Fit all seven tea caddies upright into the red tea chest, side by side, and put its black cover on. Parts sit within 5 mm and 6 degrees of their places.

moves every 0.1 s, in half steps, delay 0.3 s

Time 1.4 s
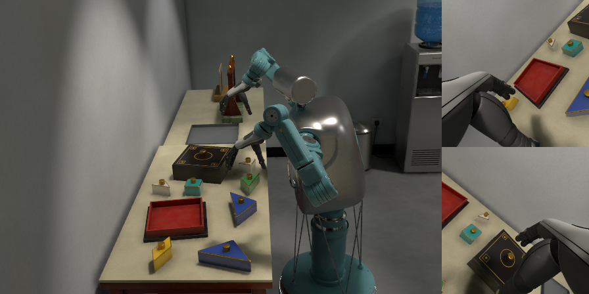C524 R502678725500600500401500517096t515488623i521606624m504606625e537641793 L508689618500600500599500483096t515512623i521394624m504394625e565697585

hold
R502494499 L500496500
R502482499e493496498 L502484499e485494500
R504466499501500502500e491488496 L504466499501500502500e479482500
R504454499e495478495 L504452499e479468500
R504448499e500472494 L504448499e482458501
R500454500e503470495 L501454502e490456501
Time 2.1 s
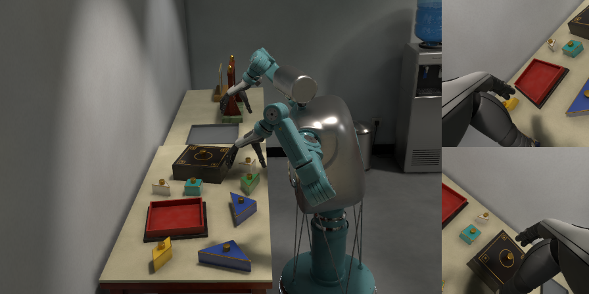C524 R503674725499600500401499517096t515488623i521606624m504606625e536640793 L508685618499600501598501483096t515512623i521394624m504394625e562695585

R500460500e505468496 L500460500e498458499
R500458500e506466498 L500458500e500458500
R500454500e508464498 L500454500e502454499
R498458501e506466498 L498458501e506454498
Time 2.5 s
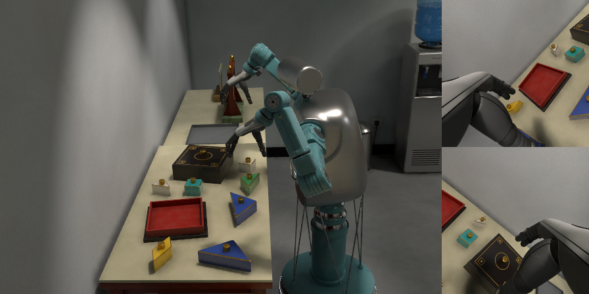C524 R503664725499600500401499517096t515488623i521606624m504606625e537634792 L509675618499600500599501483096t515512623i521394624m504394625e560686584

R498460501e506466498 L498460501e504456499
R498460501e506466498 L498458501e502454499
R498462501e504468499 L498460501e504456499
R496472501499500498500e502472499 L496472501e506464498
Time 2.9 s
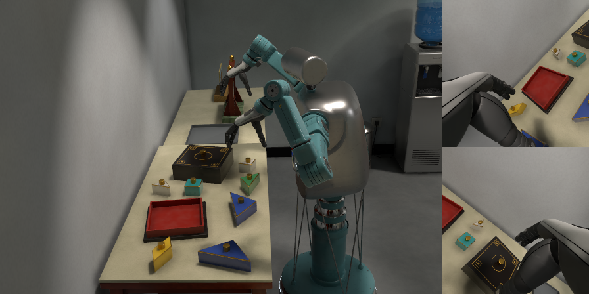C524 R503656725499600500401499517096t515488623i521606624m504606625e538628791 L508667618499600500599501483096t515512623i521394624m504394625e560679584

R494486502e498484501 L496486501499500498500e502482499
R496498501e496498501
L498500501
hold
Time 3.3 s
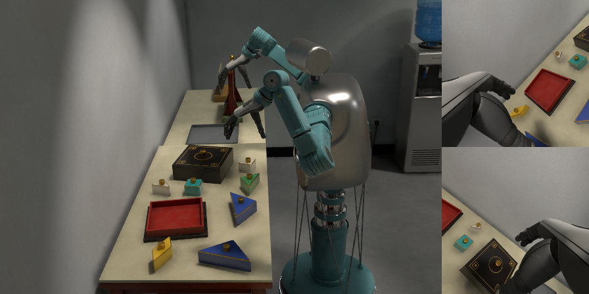C524 R503649725500600500401500517096t515488623i521606624m504606625e539620791 L508659618500600500599500483096t515512623i521394624m504394625e561669584

hold
hold
L500512508501508502500t500497501i500503501m500504500
L497528518501516502500t500491501i500509501m500509500
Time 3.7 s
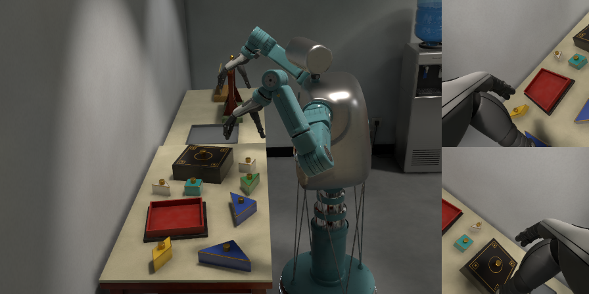C524 R502649725500600500401500517096t515488623i521606624m504606625e538621791 L508659618500600500599500483096t515512623i521394624m504394625e561669584

L495552535500530500500t500488501i500511501m500512500
R500500500 L494572552500546500500t500489500i500512500m500512500
L492588567500560500500t500489500i500511500m500512500
L490596575500566500500t500488500i500511500m500512500
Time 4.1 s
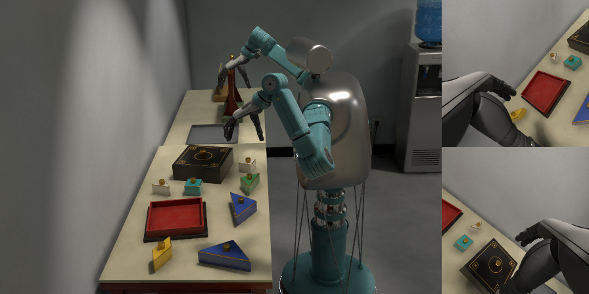C524 R502649725500600500401500517096t515488623i521606624m504606625e538621791 L507663621499600500597501475090t515506624i521401626m504400625e561672584

L491600579502570499500t500486500i500511500m500512500
L491602581502572499500t500488500i500511500m500512500
L489602580502570499500t500489500i500511500m500511500
L490600577501568502500t500499500i500502500m500501500
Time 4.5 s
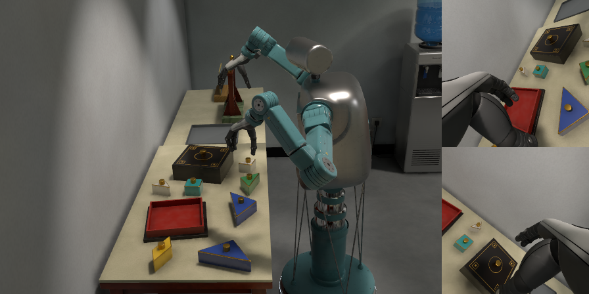C524 R502649725500600500401500517096t515488623i521606624m504606625e538621791 L505685637500600500573500431057t515489624i521417626m504417625e563683585

L492600567501558502500t501489498i500508498m500504499
L494602552502546501500t500498500i500503500m500503500
L495602533502530499500t499500500i500501500m500501500
L496600516500516500500t500491498i500507499m500504499
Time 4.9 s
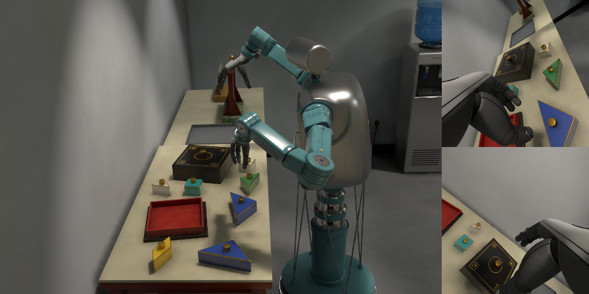C524 R502649725500600500401500517096t515488623i521606624m504606625e538621791 L503704652500600500537500407041t515482624i521425626m504425625e562680585

L497594505t499500500i500500501m500501500
L498586501t501494499i500504499m500502499e483476505
L500562500t500505502i500496501m500499501
L498538501t500503501
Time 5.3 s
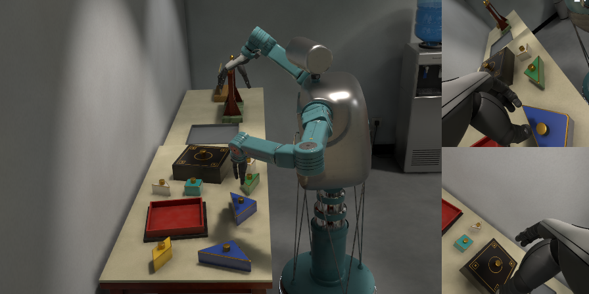C524 R502649725500600500401500517096t515488623i521606624m504606625e538621791 L502727658500600500518500402027t515473623i521432625m504429625e555667586

L498516501
L500506500i500499500
Lt500501500
hold
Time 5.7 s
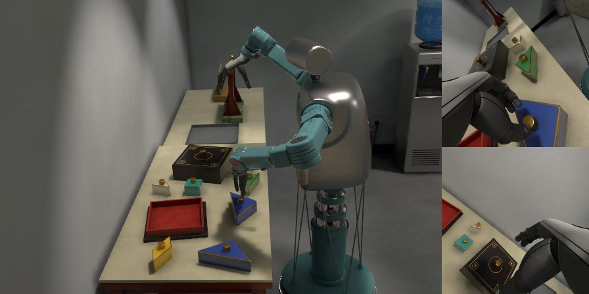C524 R502649725500600500401500517096t515488623i521606624m504606625e538621791 L502737658500600500519500402033t515477625i521429626m504428625e552664587

hold
hold
L498512501
L498524501t500497500i500503500m500503500
L498532501t500494500i500506500m500505500
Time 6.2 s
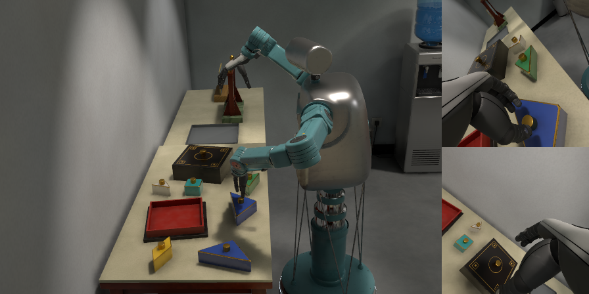C524 R502649725500600500401500517096t515488623i521606624m504606625e538621791 L502737658500600500519500402034t515478625i521428626m504428625e551663587

L500532500m500505500
L500526500t500495500i500506500m500506500
L499516498t500500499i500506500m500506500
Lt500501500i500506500m500506500
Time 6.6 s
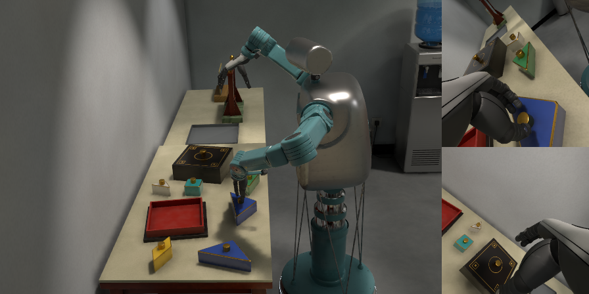C524 R502649725500600500401500517096t515488623i521606624m504606625e538621791 L502743658500600500519500402025t515473625i521433626m504432626e547661589

L500502500i500501500m500506500
Lt501493499i500504499m500501499
Lt501485496i500507497m500501498
Lt501486497
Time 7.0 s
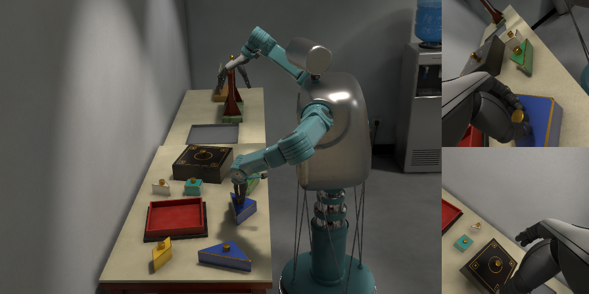C524 R502649725500600500401500517096t515488623i521606624m504606625e538621791 L502745658500600500519500402020t515474624i521438626m504438626e546661589

Lt501487496i499507497m500503498
Lt501487497i499508498
Lt501486496i499510497m500505498
Lm500505499
L500492500
L500476500t502485496
L495454491502492499500t502484495i499511496
L488434478502480501500t502482495i499512496m501506498e575578473
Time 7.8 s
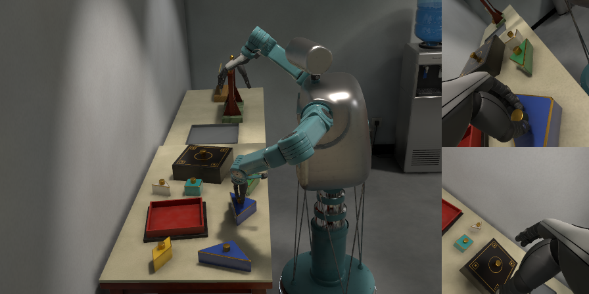C524 R502649725500600500401500517096t515488623i521606624m504606625e538621791 L502745658500600500519500402017t515470624i521439625m504438625e546661589

L478434465501462502500t502482494i499513495m501506497e586618480
L466454445498444501500
L454478432499432498500
L445492428499426498500
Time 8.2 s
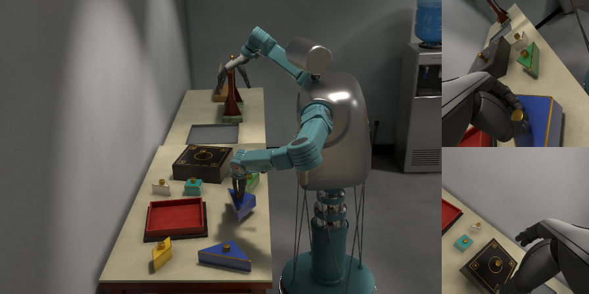C524 R502649725500600500401500517096t515488623i521606624m504606625e538621791 L500735655499600501528501404016t515470624i521439625m504438625e560675585

L440498434500426500500
L438498440498430501500
L434498448498436501500
L428498458500442500500
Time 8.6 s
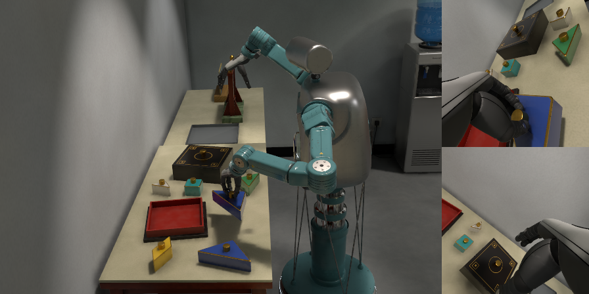C524 R502649725500600500401500517096t515488623i521606624m504606625e538621791 L490730641500600501570501429016t515470624i521439625m504438625e567687586

L424500465500448500500
L423498469498452501500e419356508
L421498476498456501500e405348533
L416498488500460500500e399386553
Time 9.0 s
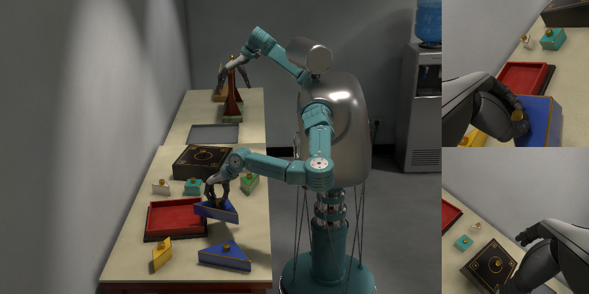C524 R502649725500600500401500517096t515488623i521606624m504606625e538621791 L476731631500600501594500467016t515470624i521439625m504438625e559676585

L411500500501468502500e401426563
L408500507499472502500
L413498514498478501500
L420498518500484500500
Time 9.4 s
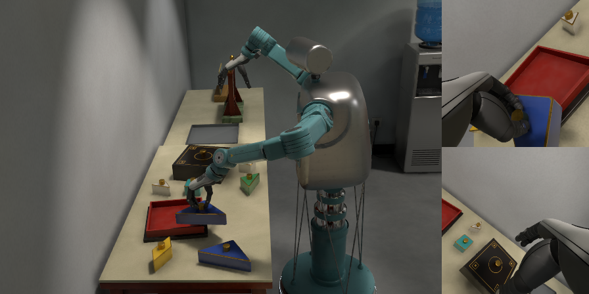C524 R502649725500600500401500517096t515488623i521606624m504606625e538621791 L459730626500600501600500498016t515470624i521439625m504438625e539651594

L436498518501490502500
L456500514501494502500
L475498509
hold
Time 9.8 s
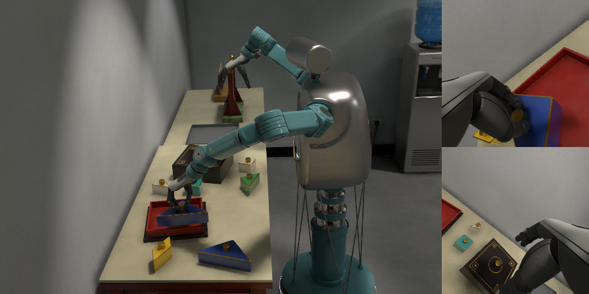C524 R502649725500600500401500517096t515488623i521606624m504606625e538621791 L442730629500600500599500512016t515470624i521439625m504438625e524647607

hold
hold
L498506501498504501500
L498516501496506499500t501481494i500512496m500505498
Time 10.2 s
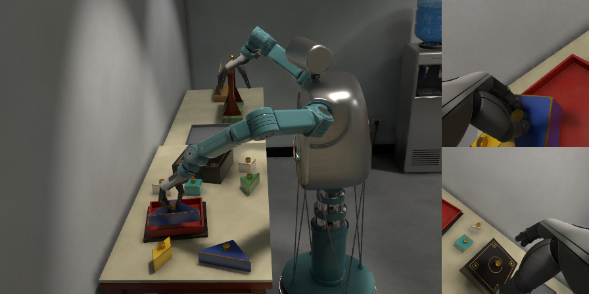C524 R502649725500600500401500517096t515488623i521606624m504606625e538621791 L437730630500600501599500514016t515470624i521439625m504438625e522647610

L498530501
L500538500
L500532500
L500520500
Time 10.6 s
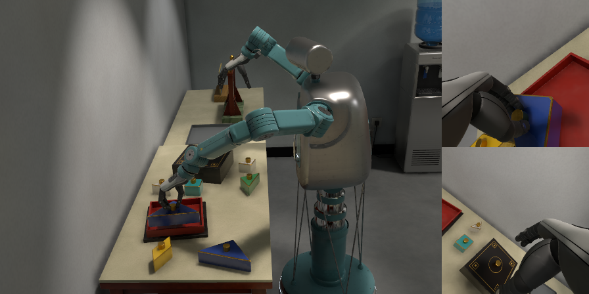C524 R502649725500600500401500517096t515488623i521606624m504606625e538621791 L437732630500600499599500512016t515470624i521439625m504438625e521648610

L500514500
L500514500t501486496i499509497m500505498
L500510500t500495499i500503499m500502499
L500506500t500501500i500499500m500499500
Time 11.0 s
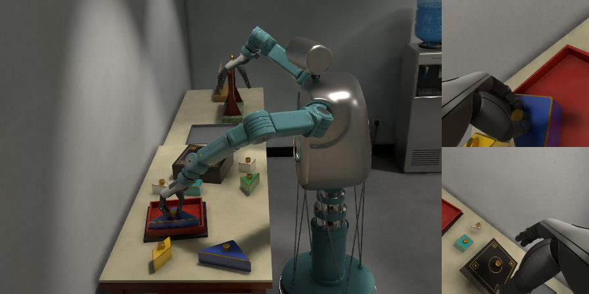C524 R502649725500600500401500517096t515488623i521606624m504606625e538621791 L437739630500600499599500512016t515470624i522439625m504438625e518652612

Lt500501500m500498500
L502504499t500502500i500498500m500498500
Lt500502500i500498500m500497500
Lt500503500i500496500m500497500
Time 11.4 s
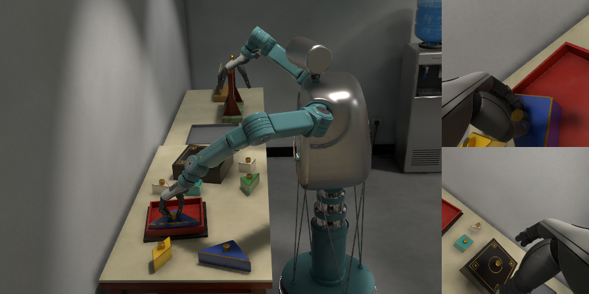C524 R502649725500600500401500517096t515488623i521606624m504606625e538621791 L437741630500600499599500512020t515472624i522437625m504436625e518652612

Lt500502500i500497500
Lt500501500i500497500m500498500
Li499498500
L500492500
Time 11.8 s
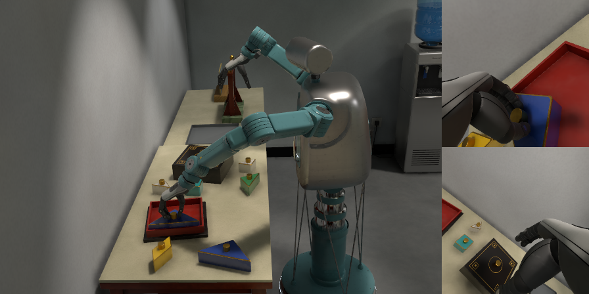C524 R502649725500600500401500517096t515488623i521606624m504606625e538621791 L437741630500600499599500512026t515474624i522434625m504433625e518653612

L500480500502500499500
L503458503502502499500
L511430509502506499500
L529406521500510500500
L551392536500518500500
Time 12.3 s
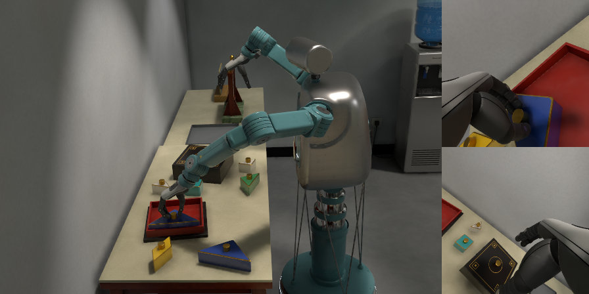C524 R502649725500600500401500517096t515488623i521606624m504606625e538621791 L437740630500600499599500512027t515475624i521432625m504432625e519652611

L574392548500526500500
L589404560500532500500
L597430566499534498500
L600458570499536498500
